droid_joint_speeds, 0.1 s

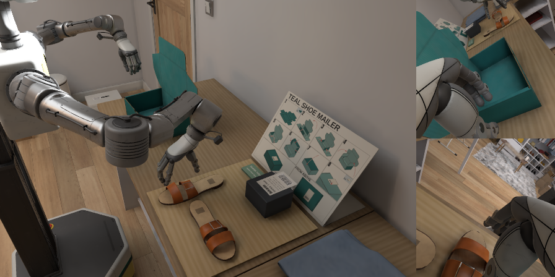R joints 56 81 -63 112 114 -106 -133, 445 -437 103, 0 0 -100, -100 3 0, 104, tips 9 -10 133, 25 107 136, 7 113 135, -11 113 131. L joints 25 78 -13 129 107 -66 -26, 487 286 196, 2 -8 -100, -26 96 -9, 35, tips 14 -25 134, 25 -76 135, 6 -77 135, -11 -77 131. Torso joints 699. Base. Camera 143 -1246 857, 37 73 -57, 89 -45 0

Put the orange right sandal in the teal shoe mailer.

[0.00, -0.01, 0.00, -0.01, -0.01, 0.00, 0.00, 0.00, 0.000, 0.000, 0.000, 0.000, 0.000, 0.000, 0.000, 0.000, 0.000, 0.000, 0.000, 0.000, 0.00, 0.00, 0.00, 0.00, 0.00, 0.00, 0.00, 0.66, 0.000, 0.000, 0.000, 0.000, 0.000, 0.000, 0.000, 0.000, 0.000, 0.000, 0.000, 0.000, 0.000, 0.000, 0.000, 0.00]
